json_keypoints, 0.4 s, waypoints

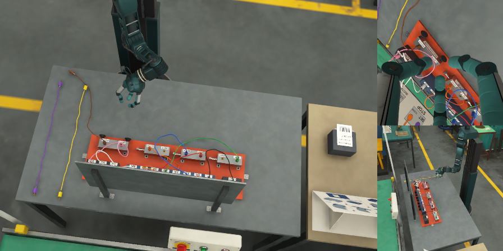R 403 41 203, 36 -30 -88, -19 90 -39, 31, tips 0 -23 152, 21 12 152, -21 12 152. Base. Camera 1212 304 1927, -39 2 -92, -11 99 6
{"arm": {"points": [358.8, 77.4, 308.3, 407.5, 18.5, 212.4, 397.8, 64.2, 192.8], "thumb": [0.0, -23.2, 152.1], "index": [20.7, 12.0, 152.4], "middle": [-20.6, 11.9, 152.2]}, "base": [0.0, 0.0, 0.000]}

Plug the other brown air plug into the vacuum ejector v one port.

{"arm": {"points": [310.9, -20.8, 266.5, 329.9, -108.3, 182.5, 332.2, -65.0, 154.0], "thumb": [0.0, -23.6, 152.3], "index": [21.3, 12.0, 152.8], "middle": [-20.8, 11.8, 152.2]}, "base": [-0.1, 0.0, 0.001]}
